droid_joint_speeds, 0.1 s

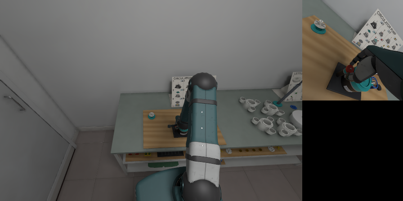R joints 19 56 120 -34 0, 514 -140 869, 0 0 -100, 95 -32 0, 16, tips 15 25 124, 16 68 126, 6 43 71. Torso joints 787. Camera 19 158 1739, 67 -12 -73, -18 -98 0

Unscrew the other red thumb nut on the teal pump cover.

[0.00, 0.00, 0.00, 0.00, 0.00, 1.00, -0.006, 0.062, -0.012, 0.007, -0.066, -0.012, 0.000, 0.000, 0.000, 0.000]
